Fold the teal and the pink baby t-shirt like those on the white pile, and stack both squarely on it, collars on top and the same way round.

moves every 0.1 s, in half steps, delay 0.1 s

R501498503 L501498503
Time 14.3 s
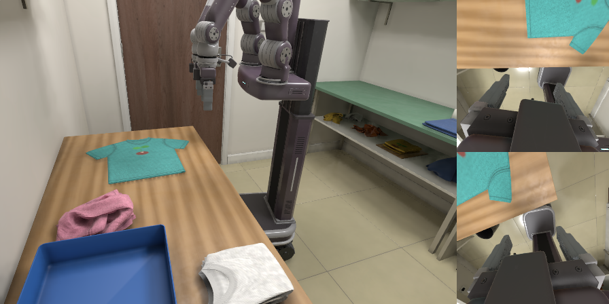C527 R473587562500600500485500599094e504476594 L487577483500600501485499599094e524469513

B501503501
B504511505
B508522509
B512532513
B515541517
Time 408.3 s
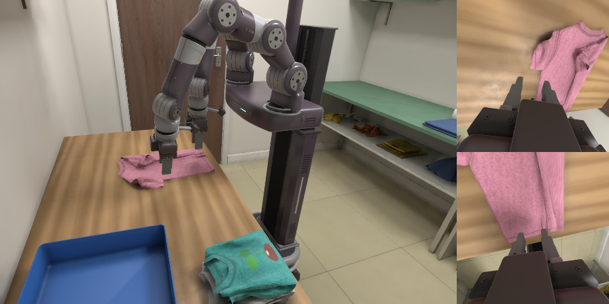C527 R479620488497599512464487593034e494501509 L457619441487596525466472590041e497505446

R537516468504498506500 L480514500496500498500
R536516465504498506500 L482514501496500500500
R534516464504500506500 L483516504496500500500
R531516461504500506500 L484516508
R529518462505500504500 L486516512496498498500
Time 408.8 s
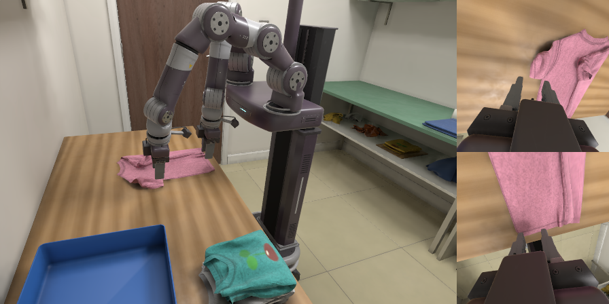C527 R489625479491598517465480592034e503508501 L451624441488597521466476591041e492510447

R518510477 L492510508
R505502493
hold
hold
R500514500 L499518502500500500497
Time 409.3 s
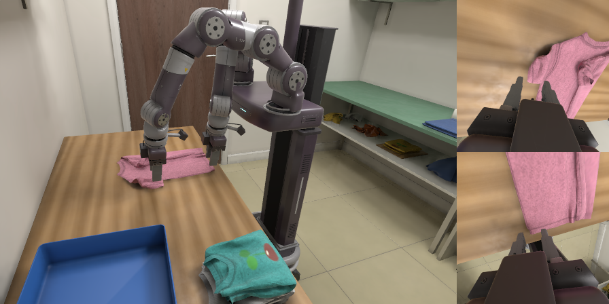C527 R493628473489597520465478591034e506513497 L449626442489597520465478591041e490512448

R498532499 L497538503500500500495
R496534498 L497542503
R497528501 L498534504
R499522502499500502500 L501524503
R501518503 L501516503
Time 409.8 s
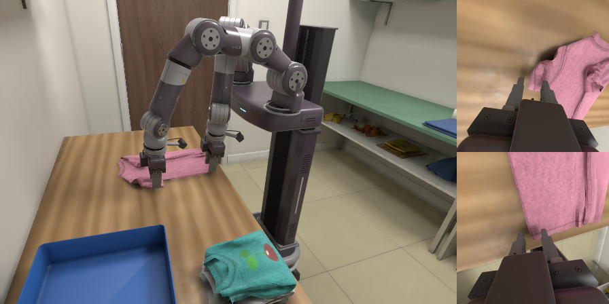C527 R492635472489597520465478591034e505518495 L448635442489597520465477591036e487519447

R502514501 L501512503499500502500
R502510501500500500495 L499510502499500502494
R501504503 L499506502
R500502506498500499494 L500502504500500500494
R499502508 L500504506
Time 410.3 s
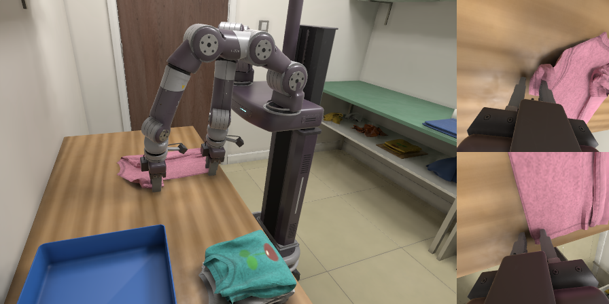C527 R492638472489597520466477591029e505522494 L448638442488597520465477591030e486522447

R497502507500500500494 L498504510500500500494
R496502509 L497504512
R495502511500500500491 L496504514500500500491
R497502512500500500491 L496504514502500501491
R498500510499500502495 L496502514502500501495
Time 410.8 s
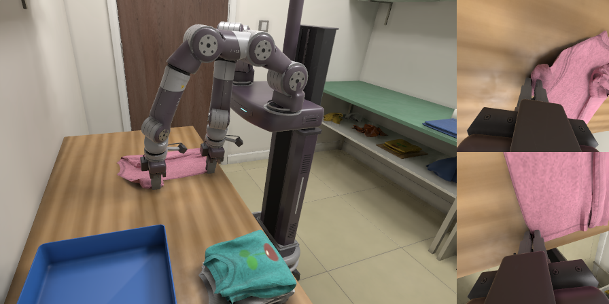C527 R491639474489597520465478591008e504521494 L448639444489598519465478591011e486523448

R498500510 L497502512502500501495
R496500509 L496502509
L498502506499500502500
R501500503
hold
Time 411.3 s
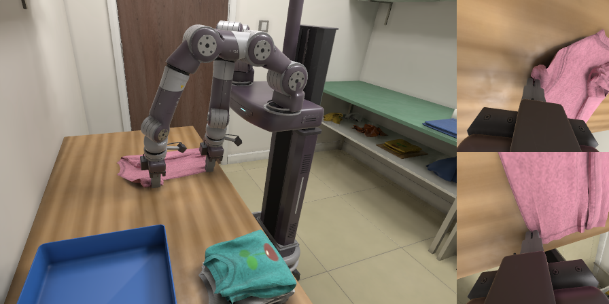C527 R491639476488597519466478591002e504521494 L447639445489597520465478591003e485523449

hold
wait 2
R500492504495500496500 L498484506495500502500
R500484506490500494500 L496466509490500502500
R499480508488500493500 L497458512486498503500
R499482508489500491500 L499458513486498503500
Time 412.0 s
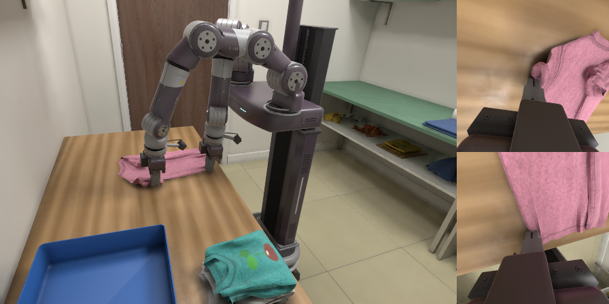C527 R490638476491598516465482592002e503518496 L447636446488598516465481592003e486519451

R500484506489500491500 L496462514487500501500
R499486508488500493500 L495466517487500501500
R497486512483500495500 L493466523484498498500
R496488514478500500500 L491466531481498494500
R496488516476500501500 L488468538477498493500
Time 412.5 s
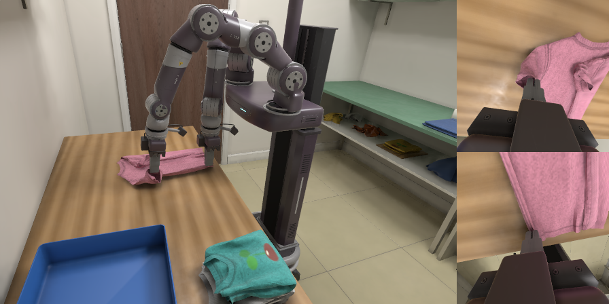C527 R490634478497600504464496593002e499512501 L446626450488599502464494593003e487510460

R498490514477500499500e490484528 L486470544477498493500e495494533
R496492514480500500500e495494517 L487478542482498492500e492498551
R496494514482498501500 L490486539483498493500
R493496517480498502500 L489492537483500495500
R496498520477500499500e529542629 L489498543484500498500e493508523
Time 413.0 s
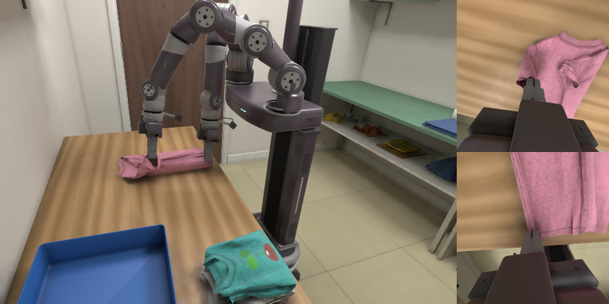C527 R488632481496599485464513592002e498508510 L442620460495599483463514592003e486507474

R500502522480500496500 L489504543485500500500
R500504520484498498500e516530572 L490508535487500501500e493512523
R502502512486498498500 L492510525490500502500
R500502506487500499500e497502518 L493510521491500501500
R501502507486500498500 L494510524489500500500
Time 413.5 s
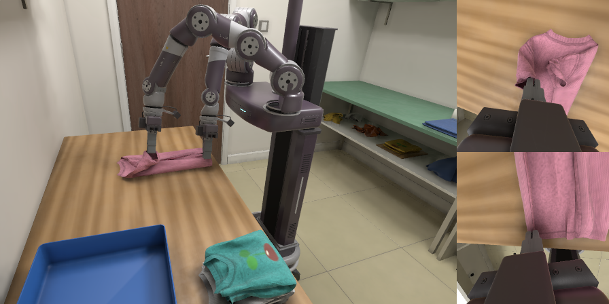C527 R487632485498594467464530588002e503517534 L439621470496596471464526589003e483511484

R498502510485500500500 L494510526488500502500
R494502510483500499500 L496514526488500502500
R494502510484500498500 L494514526489500500500
R496502509486498498500 L494516526491498501500
R497504507488498497500 L494518524491500501500
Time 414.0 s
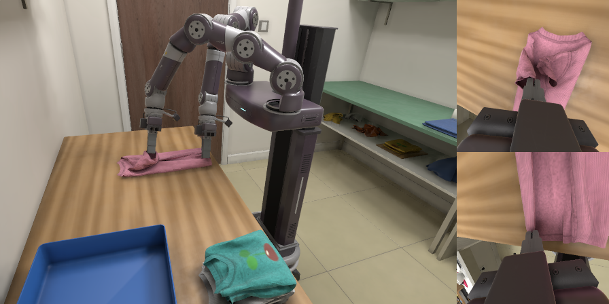C527 R486633488500589454465543583002e500517535 L436625476496592461464535586003e481517492

R499506508488498497500 L496520520491500501500
R499506508486498496500 L498520516491500501500
R500504506487500495500 L498518514491500501500
R501502503 L499510508
R502500501498500499500
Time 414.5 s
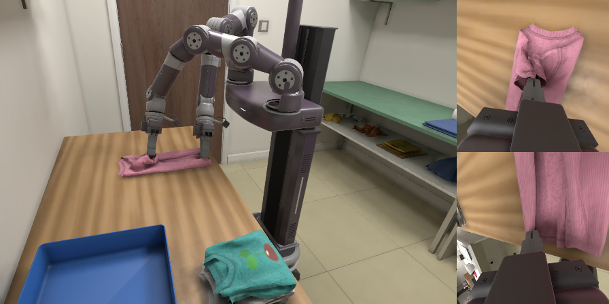C527 R485634490504583444465554577002e495520536 L435630482497588453463543583003e479526498

hold
hold
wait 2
R503500499 L503498499
hold
L503498499498500499500
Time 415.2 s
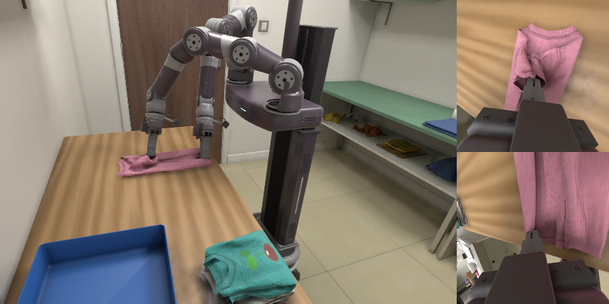C527 R485635490504582443465554577002e494520536 L435631482496588453463543582003e479527499

hold
hold
R501500503e493500497 L500506504
R500502504 L500512511
R500504506 L499512513
